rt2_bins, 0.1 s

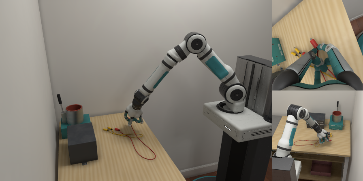R 579 -282 64, 14 -52 -84, -16 83 -54, 38, tips 0 28 100, 11 -2 147, 16 22 108, -16 21 108, -10 -2 146. Base. Camera 906 969 773, -26 -89 -37, -96 28 -1

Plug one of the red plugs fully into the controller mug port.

0 136 141 131 126 124 149 193 128 128 128 128 128 128 128 128 128 128 128 128 128 128 128 128 128 128
